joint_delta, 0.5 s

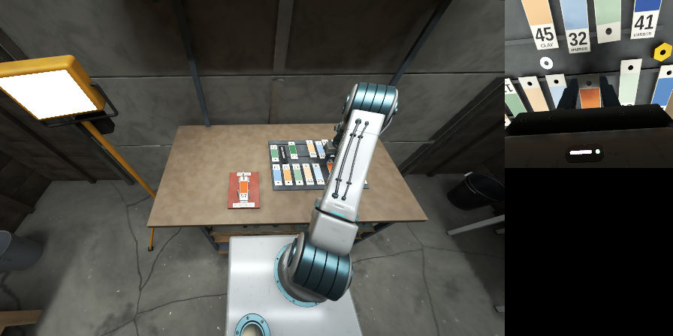R joints 24 55 -7 87 9 38 -34, 571 -271 56, 0 0 -100, -1 -100 0, 35. Torso joints 554. Base. Camera -3 148 796, 59 -2 -81, -3 -100 0

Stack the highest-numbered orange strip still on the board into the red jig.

R398402490642515471571494 T499 B500500500
